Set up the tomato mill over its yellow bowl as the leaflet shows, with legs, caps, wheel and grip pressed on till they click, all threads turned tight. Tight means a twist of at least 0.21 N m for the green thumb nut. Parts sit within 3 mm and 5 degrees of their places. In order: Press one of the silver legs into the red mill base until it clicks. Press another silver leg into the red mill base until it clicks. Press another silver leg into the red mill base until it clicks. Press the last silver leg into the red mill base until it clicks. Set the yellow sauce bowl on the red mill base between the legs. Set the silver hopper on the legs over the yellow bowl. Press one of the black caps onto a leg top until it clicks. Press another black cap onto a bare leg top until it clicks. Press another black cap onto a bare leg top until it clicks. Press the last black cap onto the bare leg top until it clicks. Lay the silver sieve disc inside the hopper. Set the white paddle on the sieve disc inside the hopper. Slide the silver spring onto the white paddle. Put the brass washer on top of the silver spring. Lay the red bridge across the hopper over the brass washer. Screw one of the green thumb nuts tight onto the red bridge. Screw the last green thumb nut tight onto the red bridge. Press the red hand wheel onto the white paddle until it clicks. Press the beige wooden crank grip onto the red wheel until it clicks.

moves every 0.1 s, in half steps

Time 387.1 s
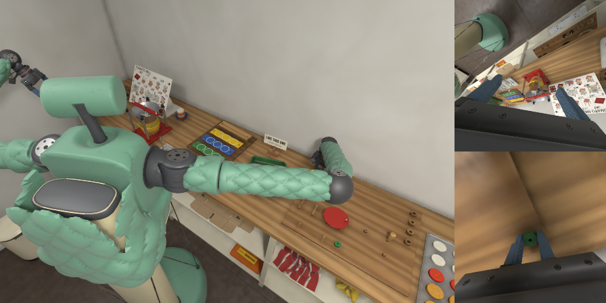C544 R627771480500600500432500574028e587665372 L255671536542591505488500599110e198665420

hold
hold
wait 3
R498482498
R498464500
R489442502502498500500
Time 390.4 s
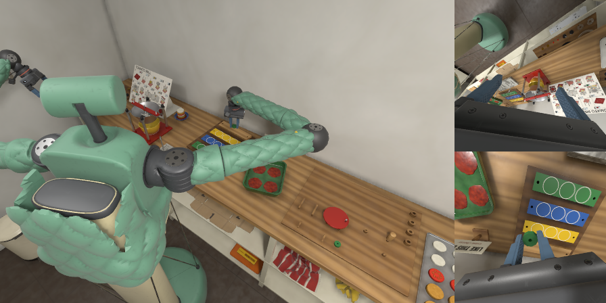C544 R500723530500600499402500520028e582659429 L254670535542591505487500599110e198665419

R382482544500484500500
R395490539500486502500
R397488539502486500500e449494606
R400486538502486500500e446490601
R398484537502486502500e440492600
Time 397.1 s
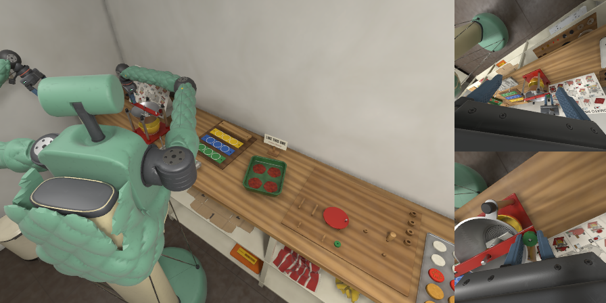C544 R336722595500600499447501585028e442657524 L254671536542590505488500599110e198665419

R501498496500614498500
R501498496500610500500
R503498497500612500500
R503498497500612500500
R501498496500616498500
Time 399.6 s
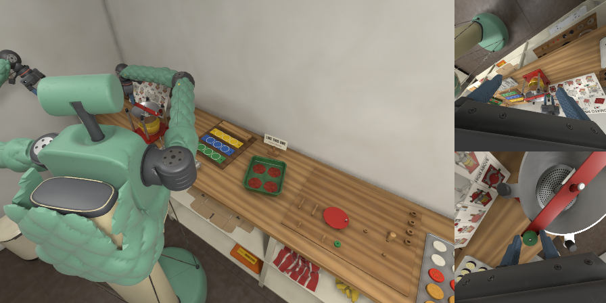C544 R336722595500600499538499408038e441650523 L254671536542590505488500599110e198665419

R503498497500394500500
R502496498500392500500
R500496498500394500500
R503496497500392500500
R503496497500392502500
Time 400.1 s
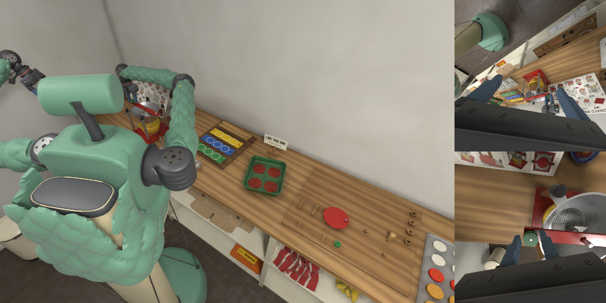C544 R336722595501600499598499480038e441653523 L254671536542590505488500599110e198665419

R503496497500392502500
R503498497500392500500
R503498497500392500500
R502496498500394502500
R502496498500392502500
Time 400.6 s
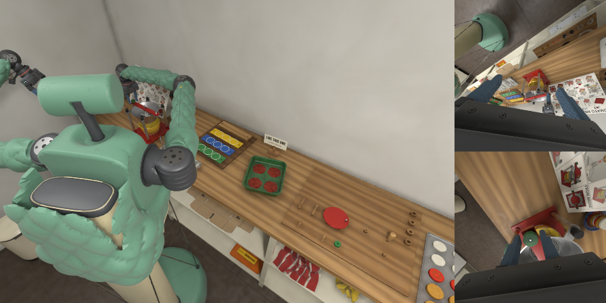C544 R336722595501600499570500571038e442655524 L254671536542590505488500599110e198665419

R503496497500394502500
R501496496500392500500
R503496497500394500500
R501496496500392502500
R502496498500394502500
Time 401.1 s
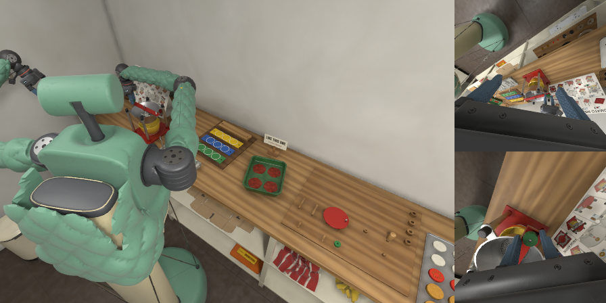C544 R336722595501600499480501598038e442656524 L254671536542590505488500599110e198665419

R503498497500394502500
R503498497500392500500
R503496497500392500500
R501496496500390500500
R501496496500394502500
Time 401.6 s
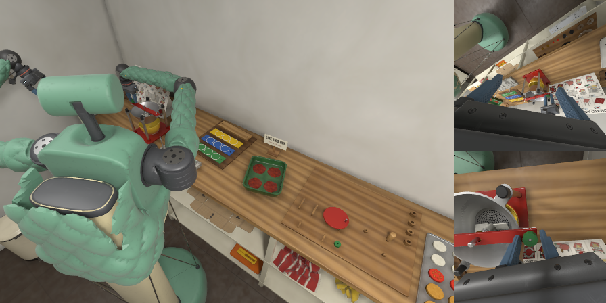C544 R336722595501600499407501538038e442658524 L254671536542590505488500599110e198665419

R501496496500392502500
R502496498500394500500
R502498498500394500500
R503496497500400502500
R503496497500436500500
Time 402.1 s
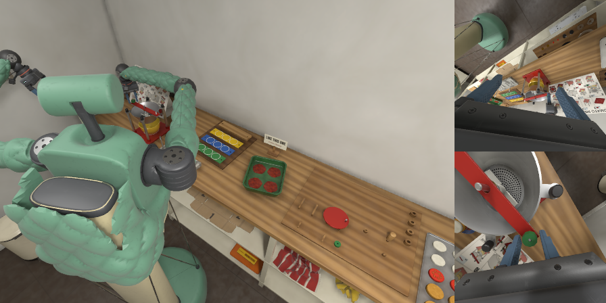C544 R336722595500600499416500446038e442659524 L254671536542590505488500599110e198665419

R503496497500474500500
hold
R502496498500500500483
hold
hold
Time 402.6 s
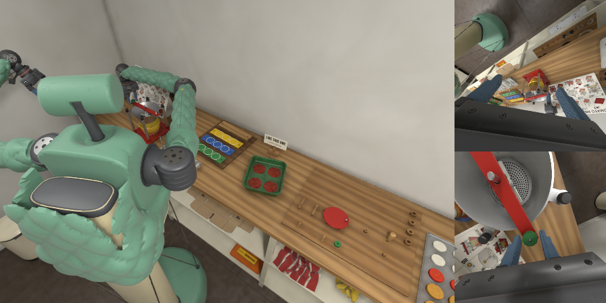C544 R336722595500600499423500436028e442659524 L254671536542590505488500599110e198665419

hold
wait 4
R505496495
hold
hold
hold
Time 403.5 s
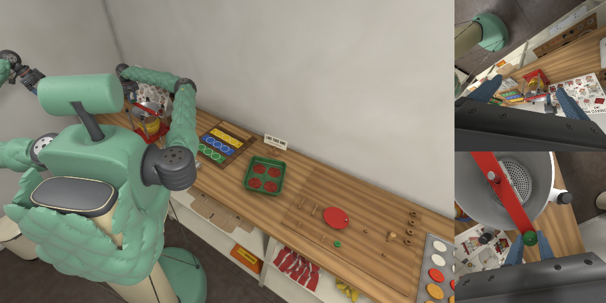C544 R336722595500600499423500436027e443659524 L254671536542590505488500599110e198665419

R505496495502544500500
R505496495502588500500
R503496495500606500500
R503496495500606500500
R503496495500608500500
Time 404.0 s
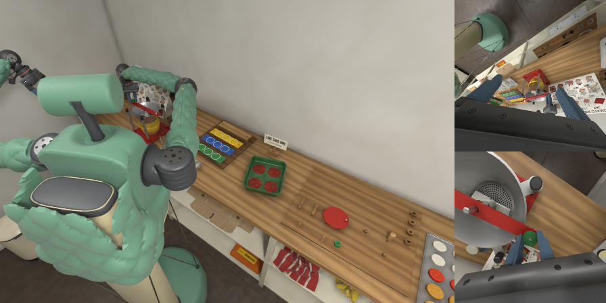C544 R336722595500600500400500500027e443658524 L254671536542590505488500599110e198665419

R503496495500612498500
R503496495500608498500
R503496495500608500500
R503496495500608500500
R503496497500610500500
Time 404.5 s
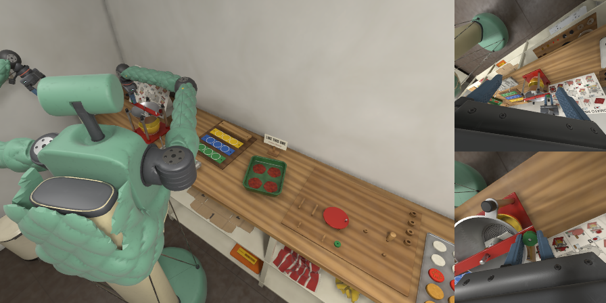C544 R337722595500600500445500583027e443657524 L254671536542590505488500599110e198665419

R501496496500610500500
R501496496500608500500e465498499
R501496496500608500500
R503496497500606498500
R503496497500606498500
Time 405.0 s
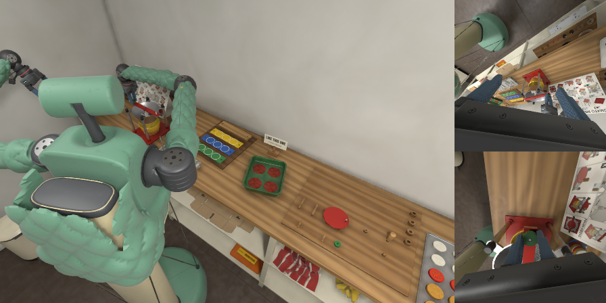C544 R337722595500600500541500591027e442655524 L254671536542590505488500599110e198666419

R503496497500608500500
R503496497500608500500
R503496497500606498500
R503494497500608498500
R503494497500610498500
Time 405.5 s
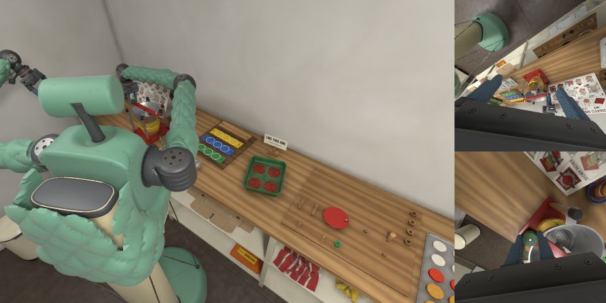C544 R336722594500600499599500517027e442653523 L254671536542590505488500599110e198666419

R503494497500608498500
R503494497500606498500
R503494497500606498500
R503494497498610498500
R503494497498608498500
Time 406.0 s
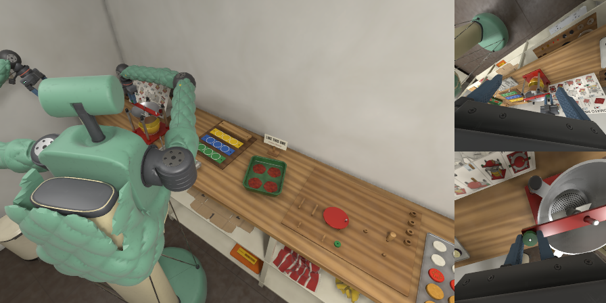C544 R336722595500600500568500427027e442651523 L254671536542590505488500599110e198666419

R503494497500608498500
R503494497500606498500
R505494497498600498511
R505494497498566500500
hold
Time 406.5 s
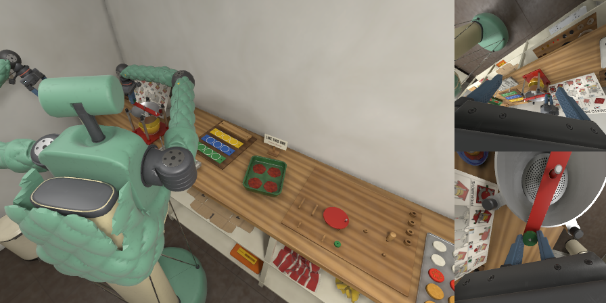C544 R336722595500600499489499401033e441648523 L254671536542590505488500599110e198666419

R503494497500504500500
R501498496500494500500
R501498496500456500500
R503498497500416500500
R502496498500398500500
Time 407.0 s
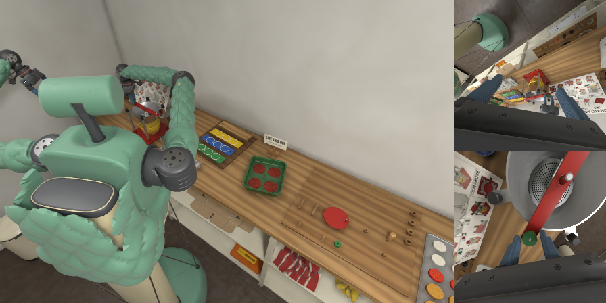C544 R337722594500600499518499402038e442649523 L254671536542590505488500599110e198666419

R502496498500392500500
R503498497500392500500
R503498495500394502500
R503496497500392502500
R502496498500392500500
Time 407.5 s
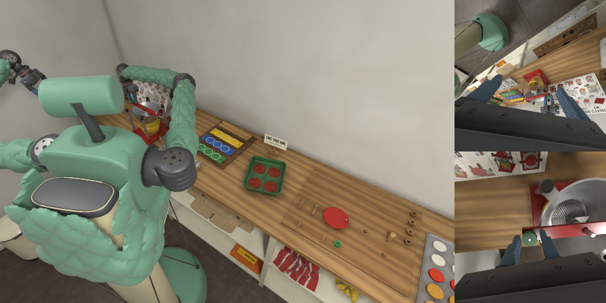C544 R337722594500600499588499452038e442652523 L254671536542590505488500599110e198666419

R500496498500392500500
R501496496500392502500
R503496497500392502500
R505498497502392502500
R503498497502394500500
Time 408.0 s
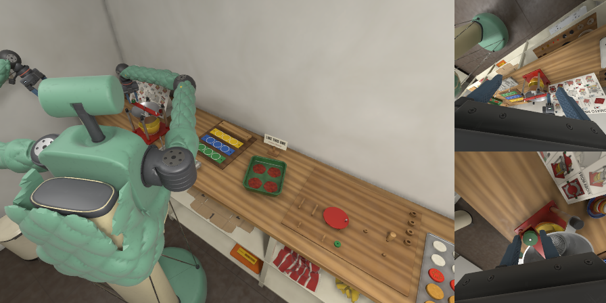C544 R336722595501600499588500547038e442654524 L254671536542590505488500599110e198666419

R503496497500394500500
R501496496500392500500
R500496498500392502500
R501496496500392502500
R503496497500394500500
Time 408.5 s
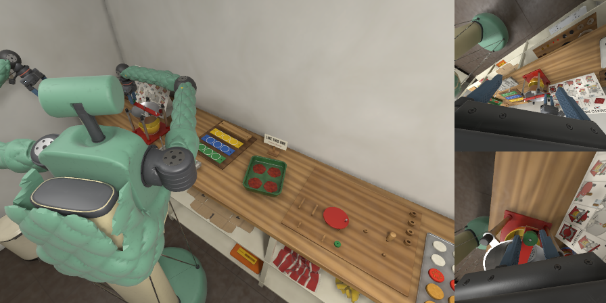C544 R336722595500600500511500599038e443656524 L254671536542590505488500599110e198666419

R503496497500392500500
R503496497500394500500
R503498497500394500500
R502498498500392500500
R500496498500392502500
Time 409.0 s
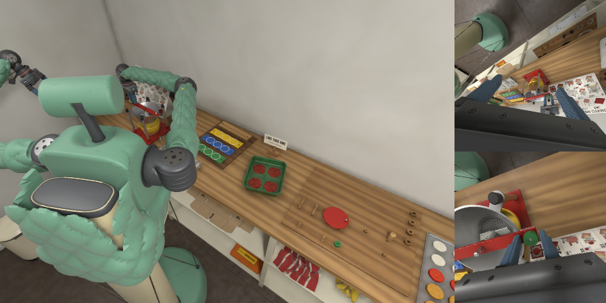C544 R337722595501600500417501556038e443658524 L254671536542590505488500599110e198666419

R501496496500392502500
R503496497500394500500
R503496497500394500500
R501496496500392500500
R501498496500400500500
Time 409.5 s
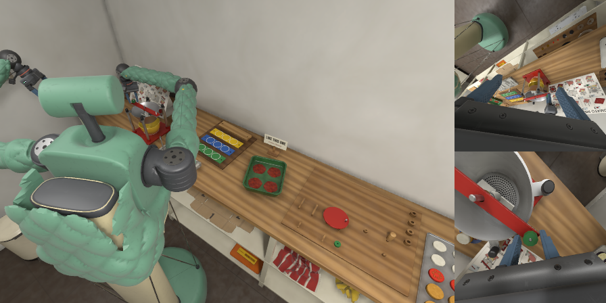C544 R337722595500600500408500461038e443659524 L254671536542590505488500599110e198666419

R503498497500438500500
R503496497500476500500
hold
R500496498500500500483
hold
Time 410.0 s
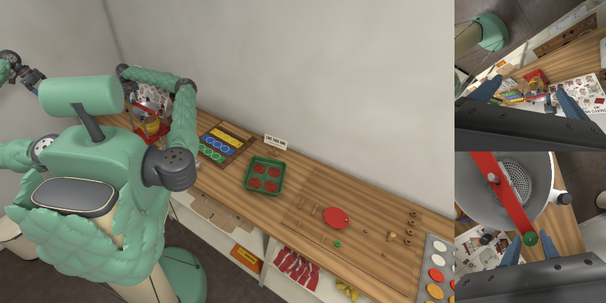C544 R337722594500600499422500437038e443659524 L254671536542590505488500599110e198666419

hold
R503496497
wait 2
R503496497500544500500
R503496497500588500500
R503496497500608500500
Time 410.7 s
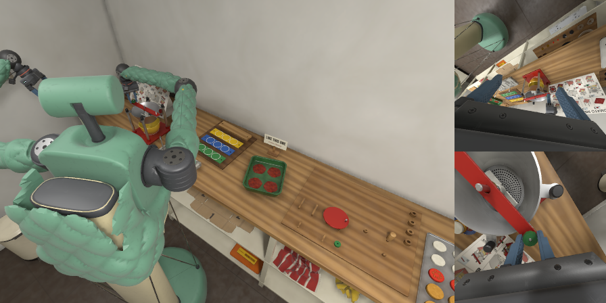C544 R336722595500600499407500463028e443659524 L254671536542590505488500599110e198666419

R503496497500608500500
R503496497500606498500
R503496497500608498500
R503496497500610498500
R503496497500610498500
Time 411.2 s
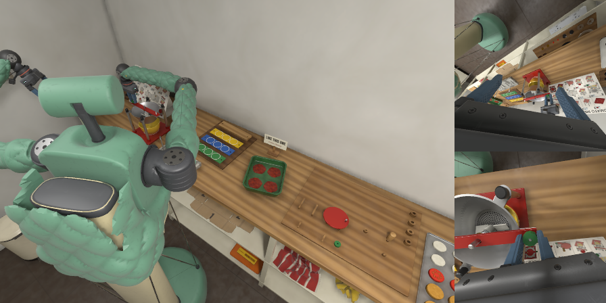C544 R336722595500600499419500558028e443658524 L254671536542590505488500599110e198666419

R503496497500606498500
R503496497500606498500
R503496497500608498500
R503496497500608498500e472498496
R503496497500606498500
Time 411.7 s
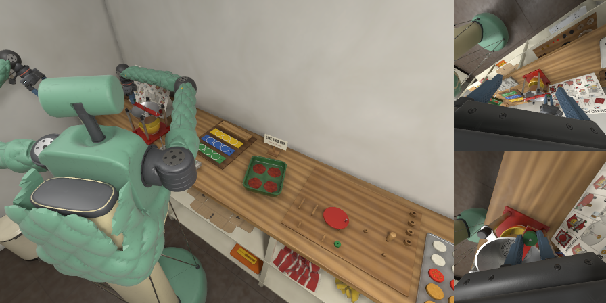C544 R336722595500600500503500600028e443656524 L254671536542590505488500599110e198666419

R503496497500606500500
R503496497500608500500
R503496497500610500500
R503496497500608498500
R503496497500608498500
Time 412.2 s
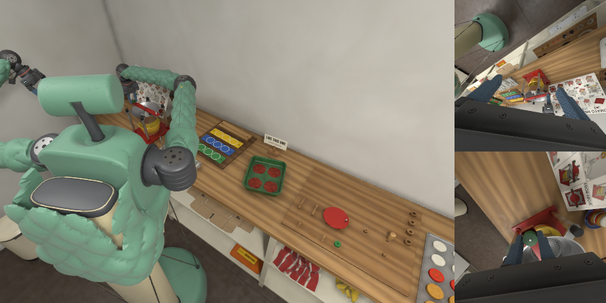C544 R336722595500600499585500553028e442654524 L254671536542590505488500599110e198665419

R503496497500606498500
R503496497500606498500
R503496497500606498500
R503496497500606498500
R503496497500608498500
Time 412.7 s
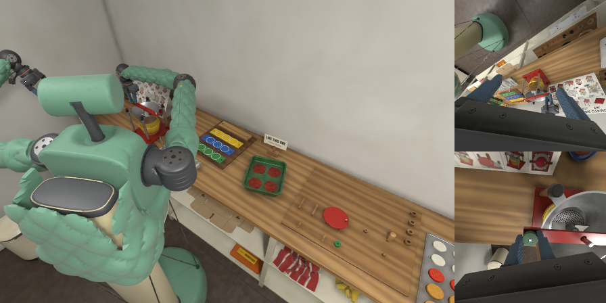C544 R336722595500600499591500458028e442653523 L254671536542590505488500599110e198665419

R503496497500606498500
R503496497500610498500
R503496497500606498500
R503496497498606498500
R503494497498600500510
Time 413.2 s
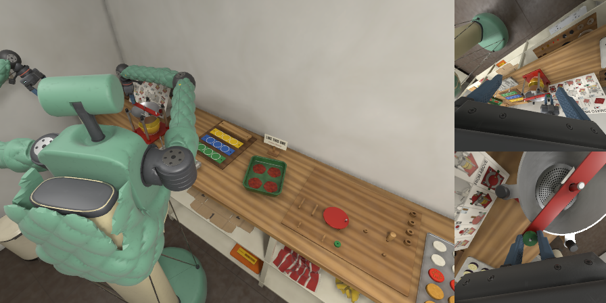C544 R336722595500600500526500403028e442650523 L254671536542590505488500599110e198665419

R503494497500564500500
R503494497500524500500
hold
R503498497498494500500
R503498497500456500500
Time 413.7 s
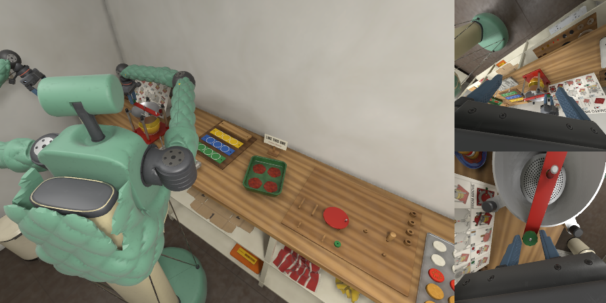C544 R337722595500600499489499401038e442649523 L254671536542590505488500599110e198665419

R501498496500416500500
R503496497500398500500
R503496497500392500500
R502496498500394502500
R501496496500392502500
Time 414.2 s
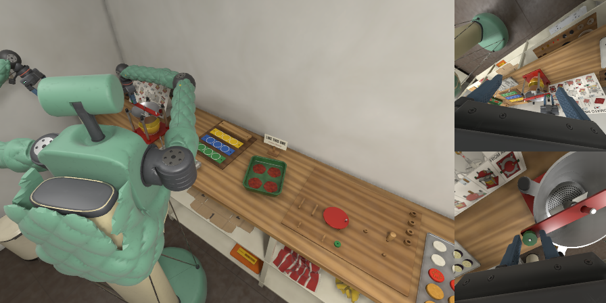C544 R337722595500600499570499428038e442652523 L254671536542590505488500599110e198665419

R503496497500392500500
R503496497500394500500
R503498497500392502500
R502498498500394502500
R502498498500394500500
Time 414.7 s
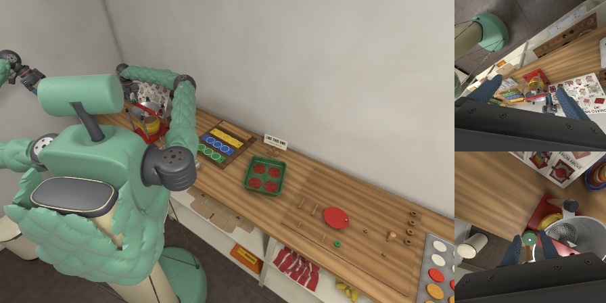C544 R337722595500600499598500519038e442654524 L254671536542590505488500599110e198665419

R501496496500392500500
R501496496500394502500
R503496497500392502500
R503496497502394502500
R503496497500392502500
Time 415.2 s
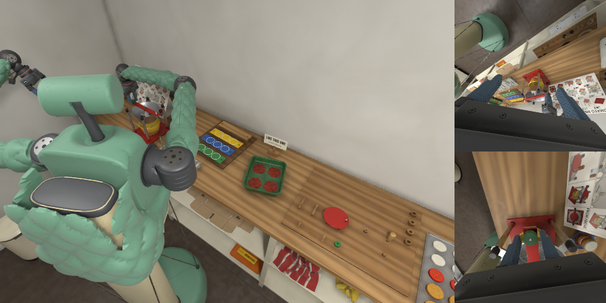C544 R337722594500600499540500592038e443656524 L254671536542590505488500599110e198665419

R502496498500390500500
R500496498500392500500
R501496496500394500500
R503498497500392502500
R503496497500392502500
